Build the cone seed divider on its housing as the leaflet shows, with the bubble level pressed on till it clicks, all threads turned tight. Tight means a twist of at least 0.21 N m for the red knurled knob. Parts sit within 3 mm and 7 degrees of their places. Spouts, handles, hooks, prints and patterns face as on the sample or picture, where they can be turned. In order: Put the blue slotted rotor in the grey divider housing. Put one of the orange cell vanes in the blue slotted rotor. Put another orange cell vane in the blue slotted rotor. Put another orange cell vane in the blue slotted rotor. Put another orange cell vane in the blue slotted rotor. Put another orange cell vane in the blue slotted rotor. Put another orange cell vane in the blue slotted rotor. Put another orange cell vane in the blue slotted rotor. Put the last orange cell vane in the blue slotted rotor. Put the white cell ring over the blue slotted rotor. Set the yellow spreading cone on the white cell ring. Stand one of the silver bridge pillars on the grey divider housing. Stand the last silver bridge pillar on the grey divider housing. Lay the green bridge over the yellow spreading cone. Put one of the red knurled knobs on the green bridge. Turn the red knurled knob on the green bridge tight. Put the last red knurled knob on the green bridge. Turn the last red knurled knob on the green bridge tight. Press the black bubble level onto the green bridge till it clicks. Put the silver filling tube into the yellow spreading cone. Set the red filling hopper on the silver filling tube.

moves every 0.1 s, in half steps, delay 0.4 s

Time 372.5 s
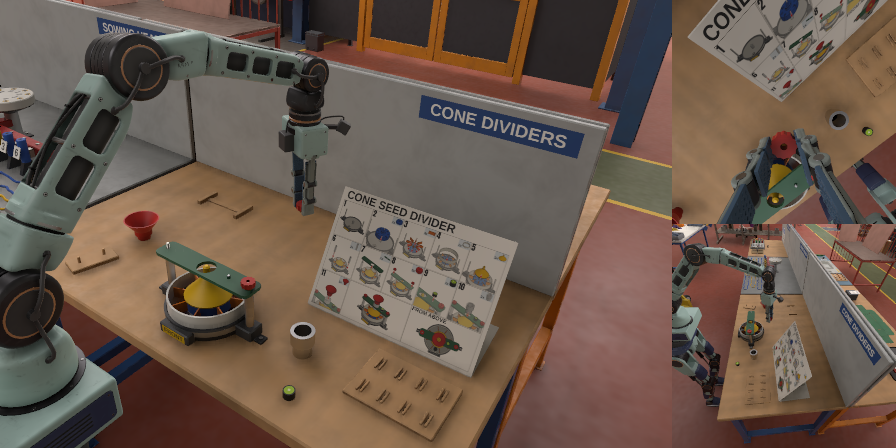C532 R485645513500600500555500417030e425556450

R418520513498462501500
R417522516500462500500
R417520516500462500500
R418520515501462502500
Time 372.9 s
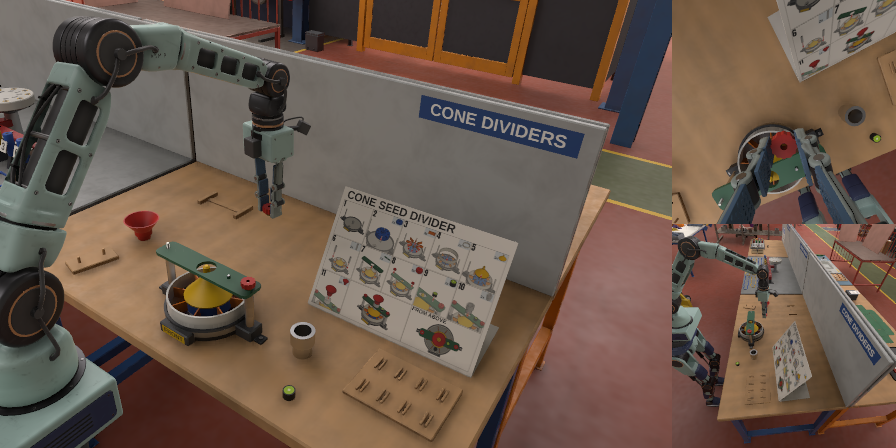C532 R466650516500600500576500435030e418552447

R416520514501462502500
R418520513500464500500
R418520515500464500500
R417522516499462503500
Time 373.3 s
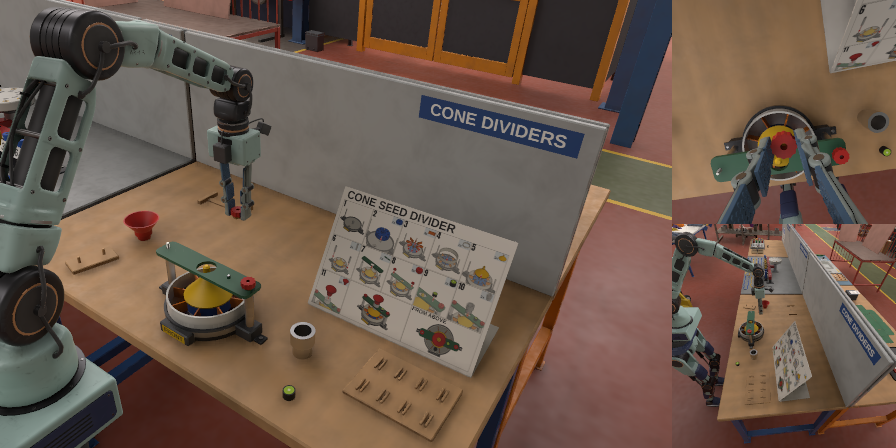C532 R448654519500600500592500460030e412550446

R414522515499462503500
R416524514500462500500
R426534513502466499500
R436548511501472502500
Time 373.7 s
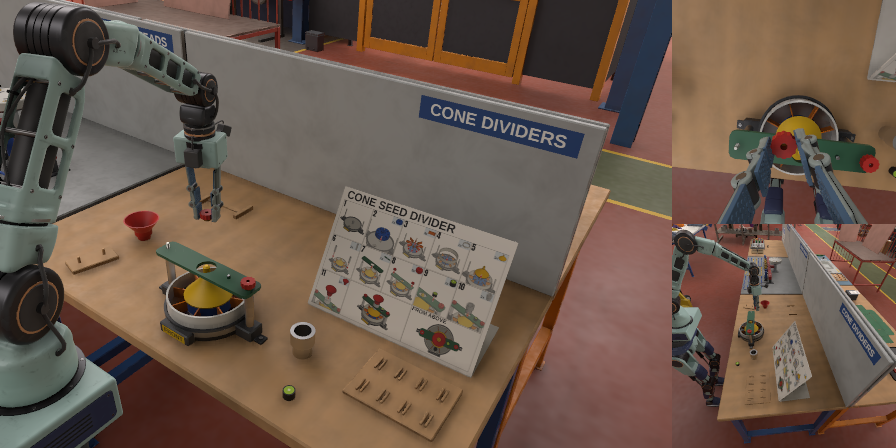C532 R432658522500600500599500483030e409549447

R463544507501484502500
R487534504
R496520500
R500512500500500500500
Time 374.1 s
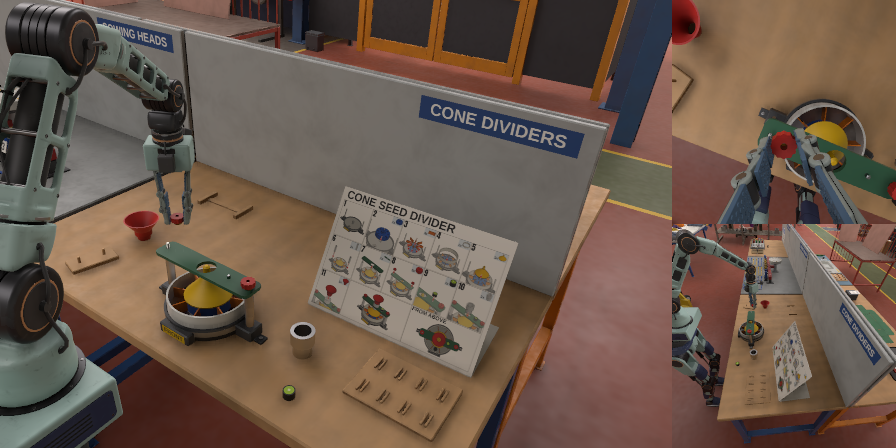C532 R415664525500600500599500512030e404550450

hold
hold
hold
hold
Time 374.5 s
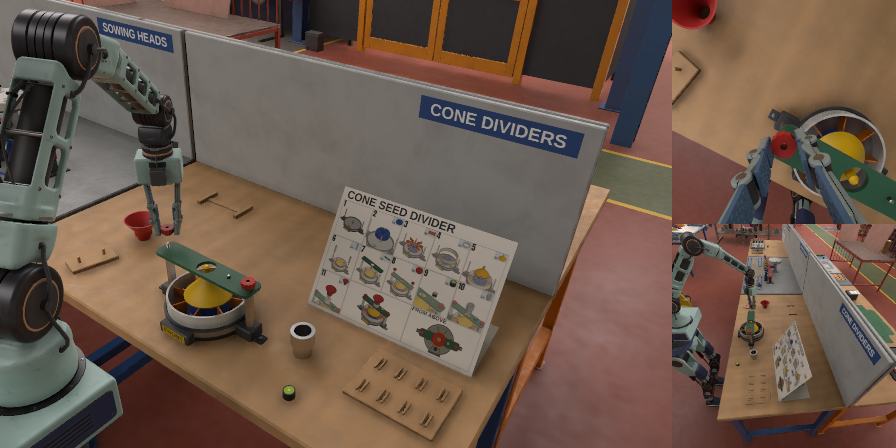C532 R410672526499600500598501519030e404553453

hold
R500504491
R502508481
R503510479
R501512484
R500514491
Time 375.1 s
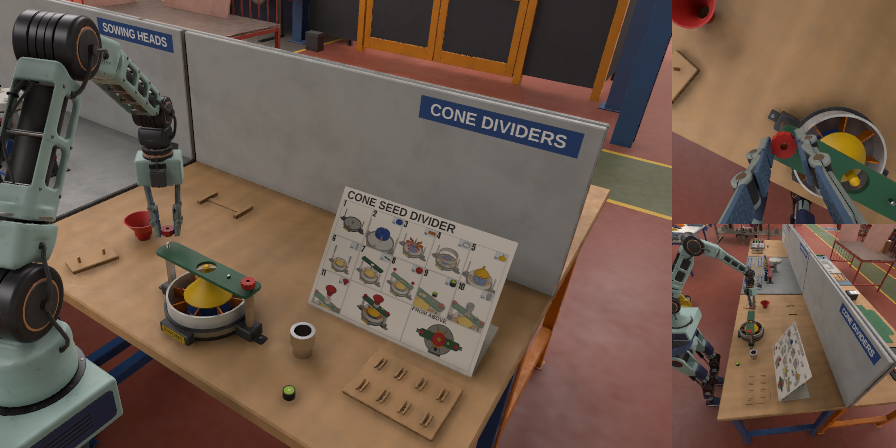C532 R410672526499600500598501519030e404553453

R500514496
R500512500
R500512500
hold
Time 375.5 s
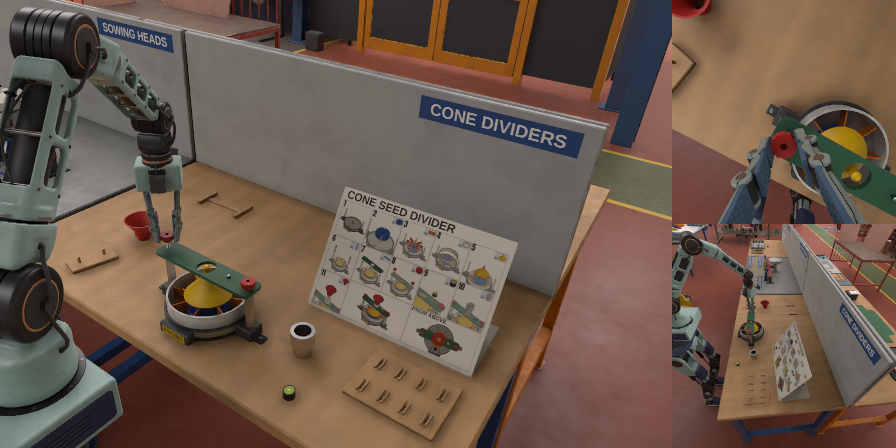C532 R410674522499600500598501519030e404552452

hold
R500502500498520501500
R500502500498546501500
R500502500499576498500
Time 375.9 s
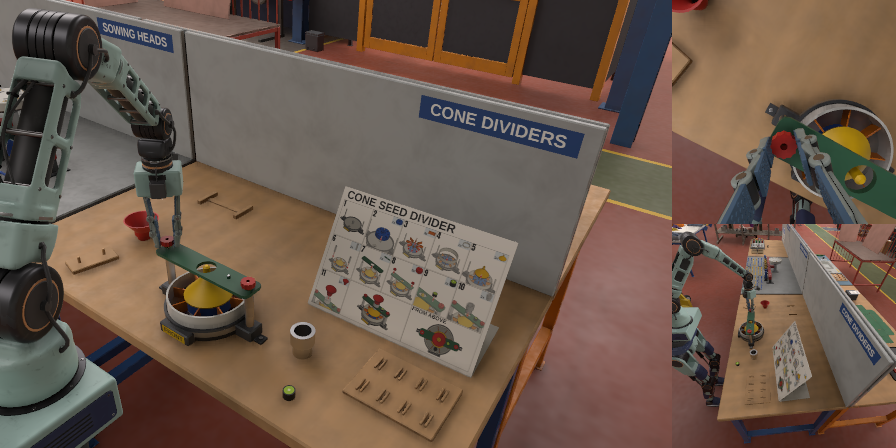C532 R410677521499600500598501519030e404553453

R500502500499598498500
R500502500499606498500
R500502500499610498500
R500502500499614498500
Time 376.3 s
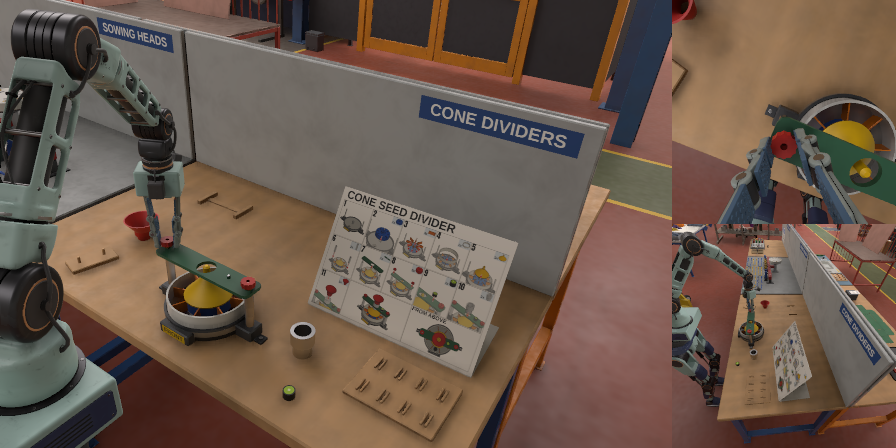C532 R410677521499600500600501496030e402553454

R500502500499614498500
R500502500499610498500
R502502499497612499500e460508508
R502502499497612499500
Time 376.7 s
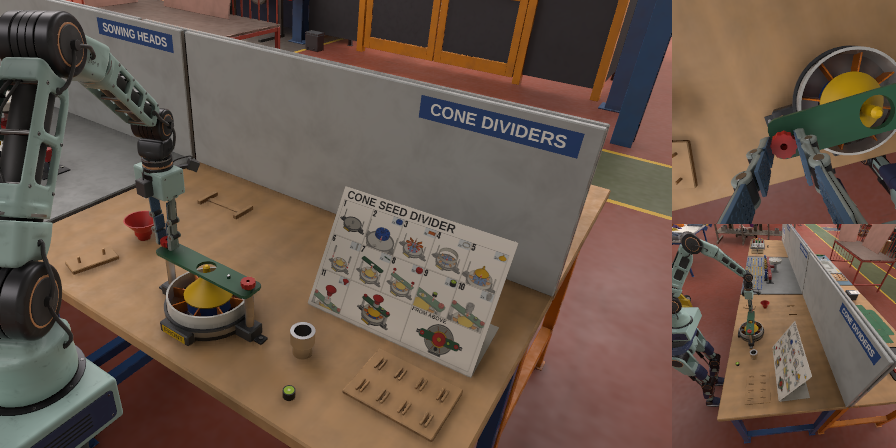C532 R410677522499600500566500425030e396553454

R502502499497610499500
R502502499497610499500
R501502497497604499500
R501500497497586499500
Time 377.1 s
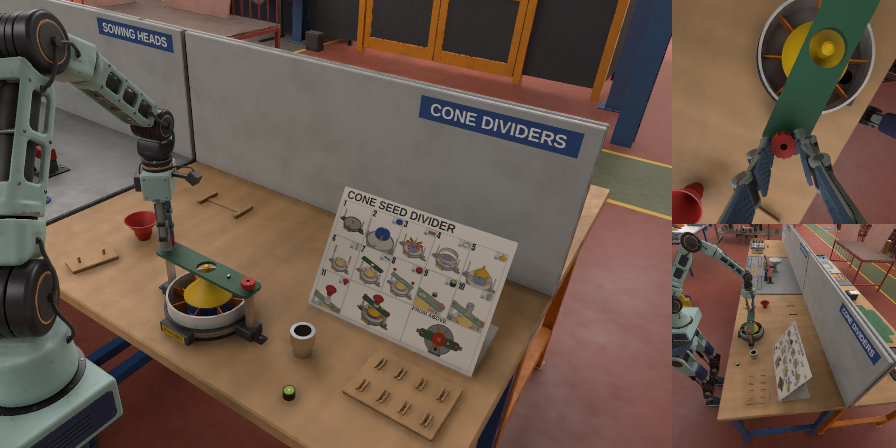C532 R410677522499600500490500401030e388554456

R501500497497562499514
R501500497497532499500
R498500501
hold
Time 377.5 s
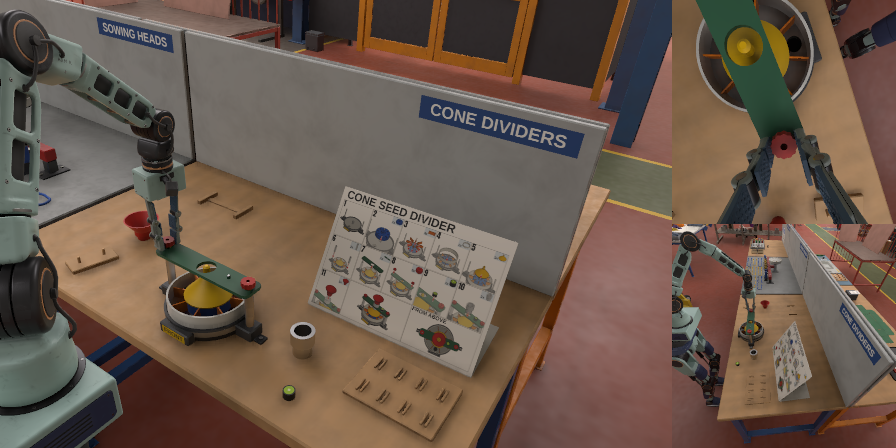C532 R410677522499600500428500431030e383556456

R500500500500496500500
R500500500500478500500
R500500500500454500500
R501500502500426500500
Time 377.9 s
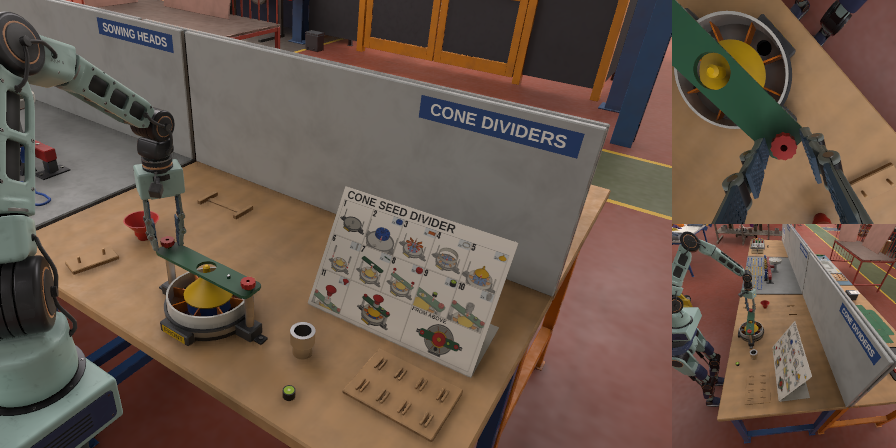C532 R410677521500600499411499455044e380557457

R500500500501404502500
R500500500501394502500
R500500500500390500500
R500500500500388500500
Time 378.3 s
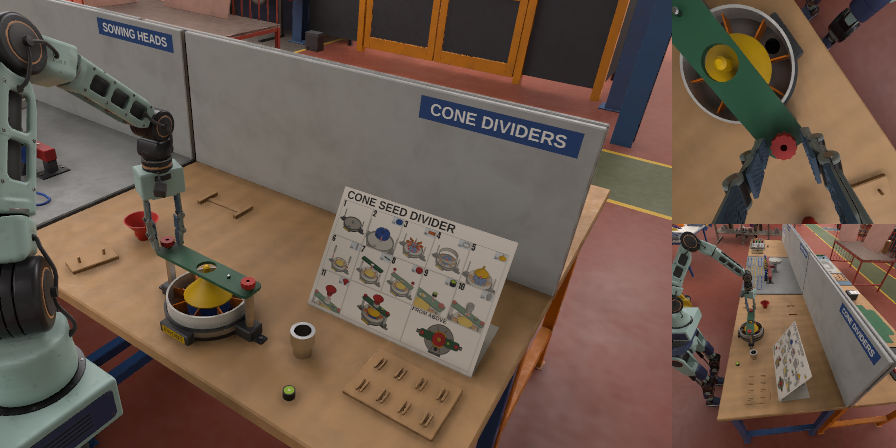C532 R410678521500600499424499435044e383556457

R500500500501390502500
R500500500499390503500
R500500500498390501500
R500500500500390500500
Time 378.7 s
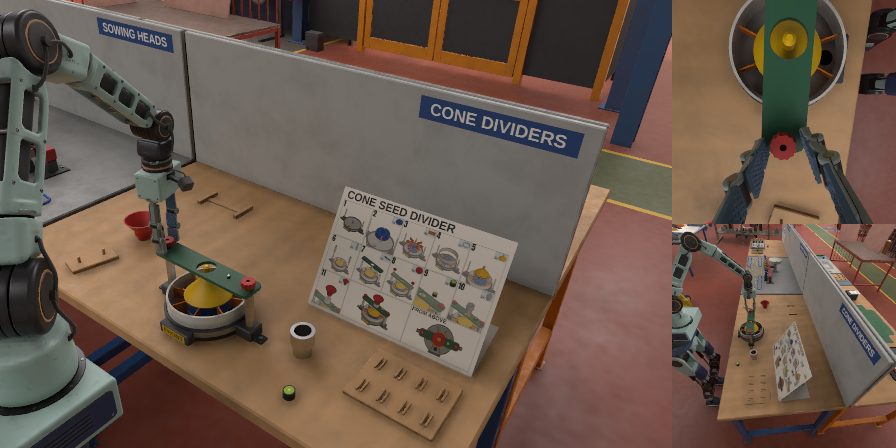C532 R410678521500600499483499401044e388554456

R500500500501390502500
R500500500501390502500
R501500502501388502500
R500500500500388500500
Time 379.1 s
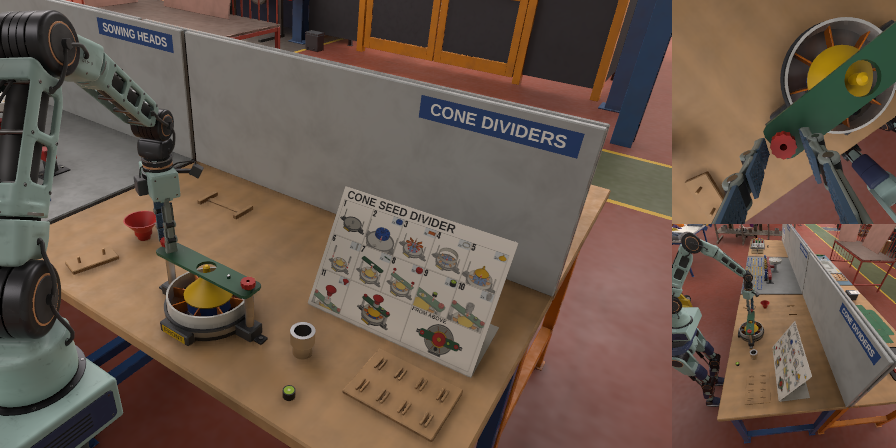C532 R410678521500600499562499421044e396553455

R500500500500390500500
R500500500500390500500e523502498
R500500500500388500500
R500500500500388500500
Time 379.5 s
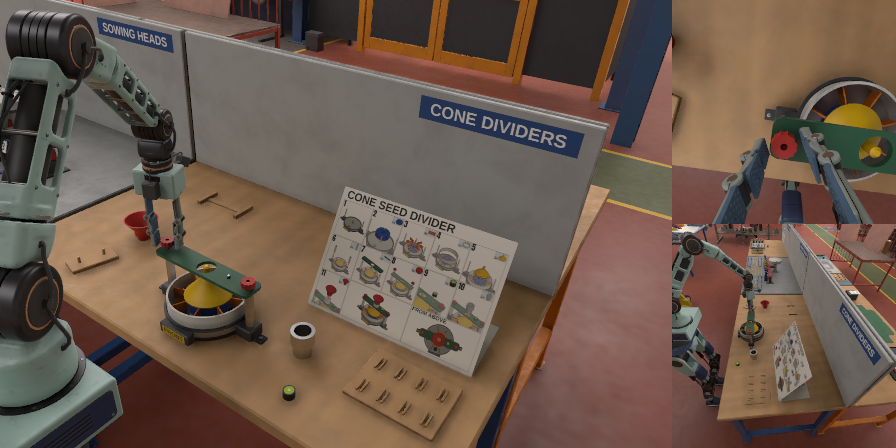C532 R410678522499600500600501503044e404553453

R500500500499388503500
R500500500499392503500
R500502500500392500500
R499500498500388500500
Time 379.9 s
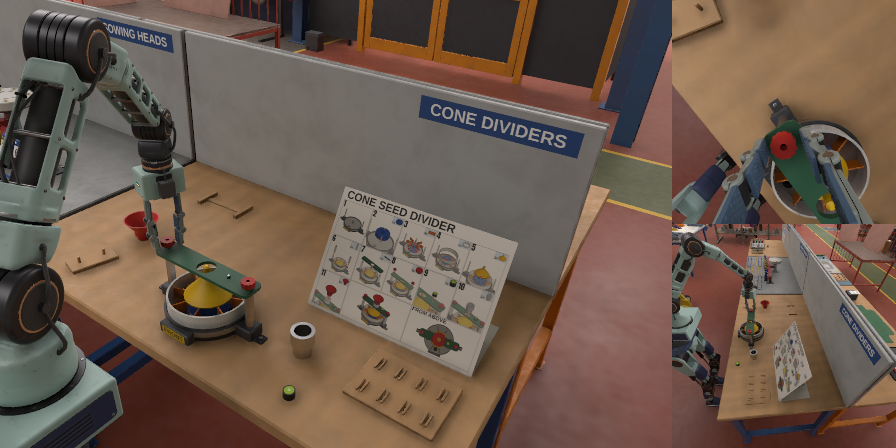C532 R410678522500600500565500576044e410553453

R500500500501388502500
R500500500501390502500
R500502500500390500500
R500500500500392500500
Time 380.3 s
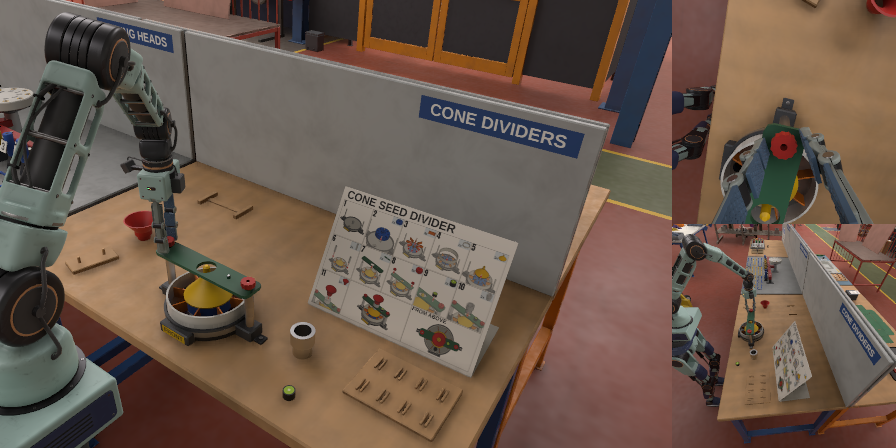C532 R410678522500600499500501600044e415555452

R500500500501396502500
R500500500501418502500
R500500500500438500500
R500500500500468500500
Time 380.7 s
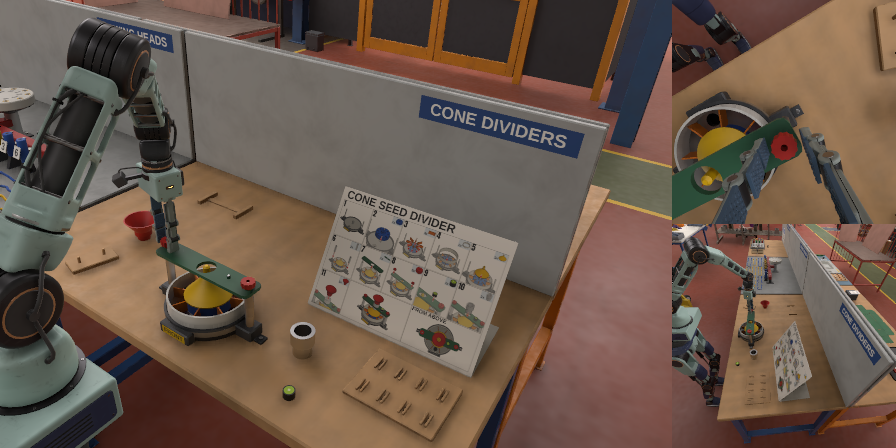C532 R410678521500600499426500567044e423557451

hold
hold
hold
R500500500500490500500
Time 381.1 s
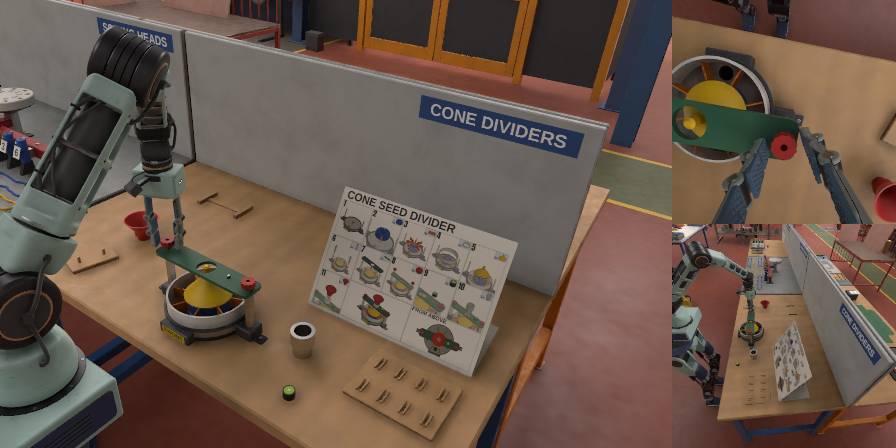C532 R410678521500600499400500506044e429559451

R501500502500480500476
R501500502500484500500
R498500501
hold
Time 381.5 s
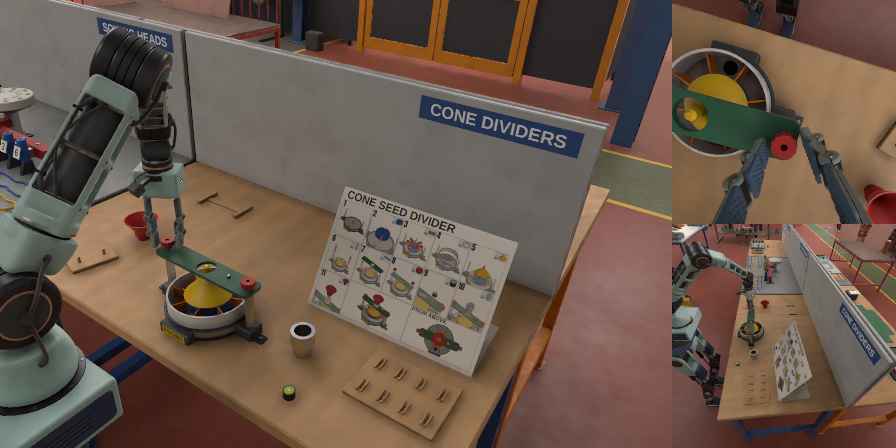C532 R410677521500600499400500505044e430559451

hold
hold
R500500500500504500500
R500500500500522500500
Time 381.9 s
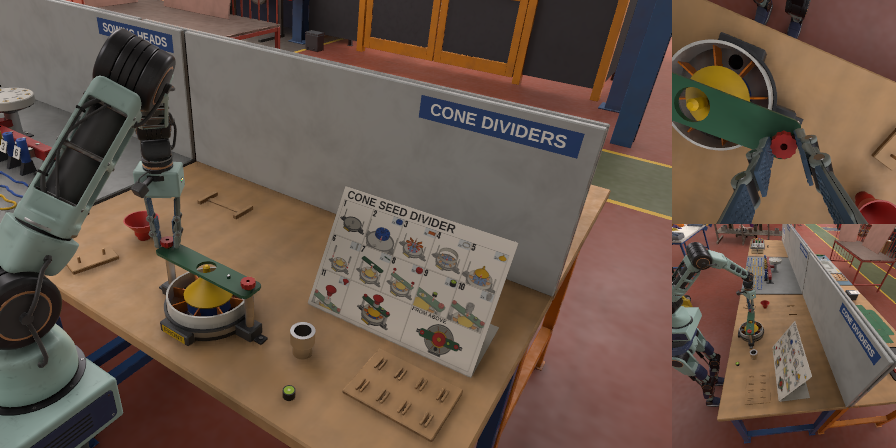C532 R410677522500600500400500495030e431560451

R500500500500546500500
R500500500500574500500
R500500500500596500500
R500500500499608498500
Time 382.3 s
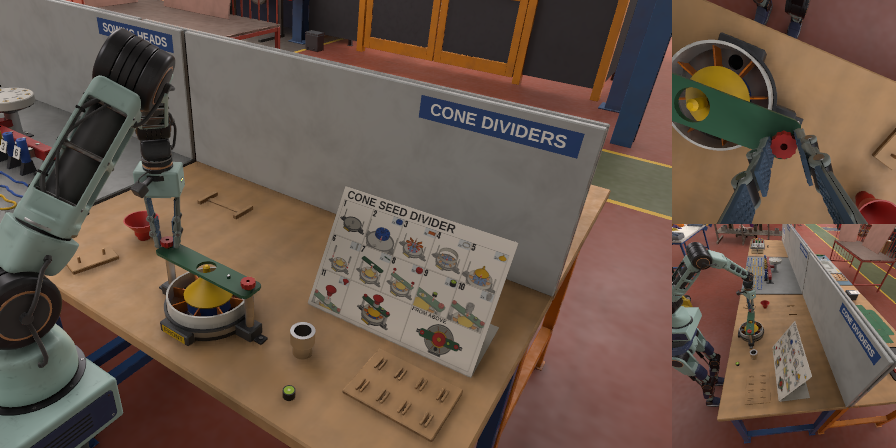C532 R410677522500600499400500496030e430560451

R500500500499612498500
R500500500500610500500
R500500500499608498500
R500500500499612498500
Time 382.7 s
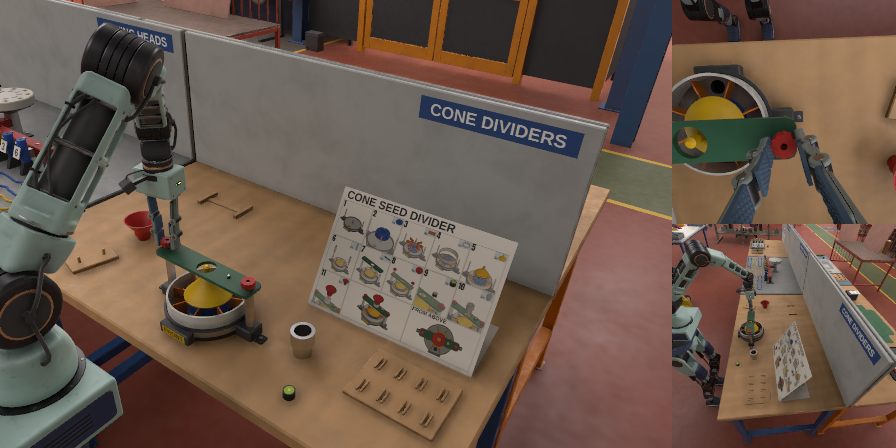C532 R410677522499600500411500545030e426558451

R500500500499612498500e458490505
R500500500499610498500
R498500501499610498500
R500500500499608498500
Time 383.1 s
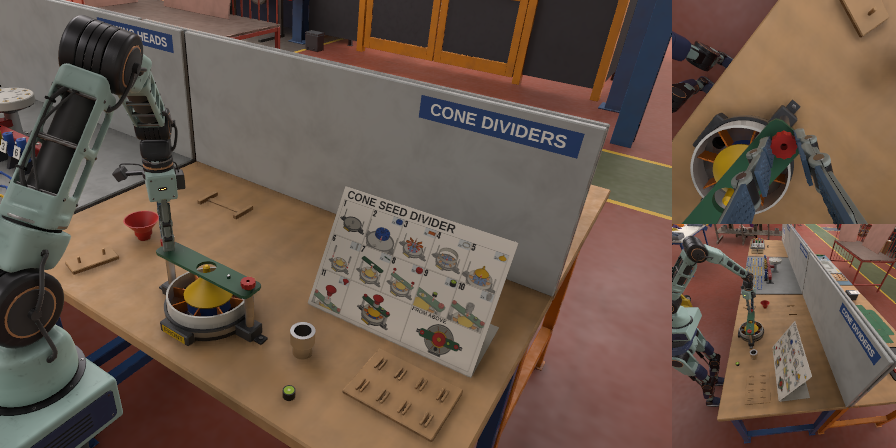C532 R410678522499600500472500596030e418555452

R500500500500612500500
R500500500500612500500
R500498500499610498500
R500498500500610500500
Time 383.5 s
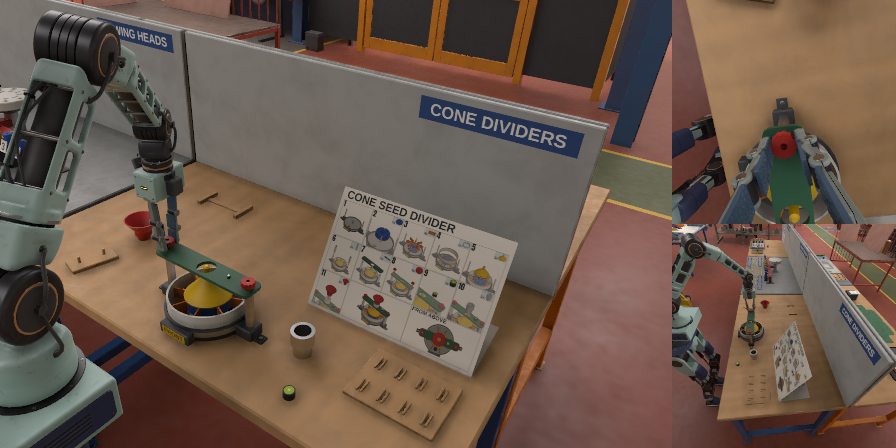C532 R410678521500600500561500579030e409553453

R500498500500608500500
R500498500500612500500
R500498500500614500500
R500498500500612500500
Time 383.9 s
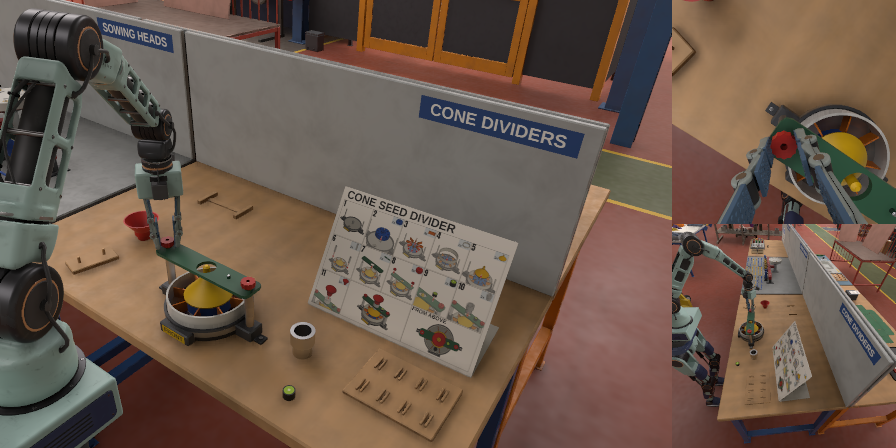C532 R410678521500600500600500508030e402553453

R500498500500610500500
R500498500500612500500
R500498500500610500500
R502498499500612500500
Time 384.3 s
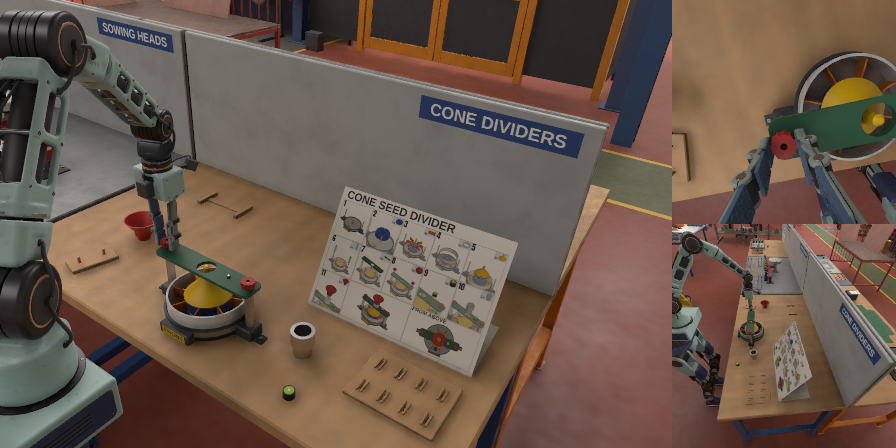C532 R410678521500600500580500440030e397553454

R502498499499612498500
R502498499499610498500
R502498499500604500500
R502498499500584500500
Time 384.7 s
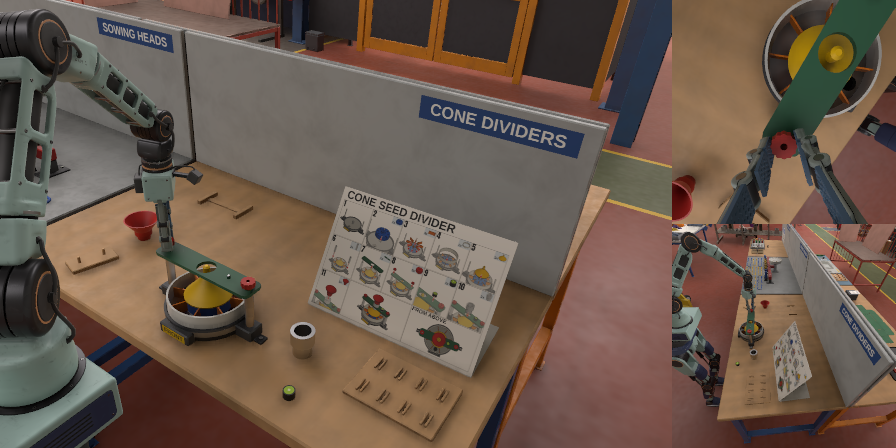C532 R410678522500600500499500400030e389554455

R502498499499560498514e473508504
R502498499499532498500
R500498500500510500500
hold
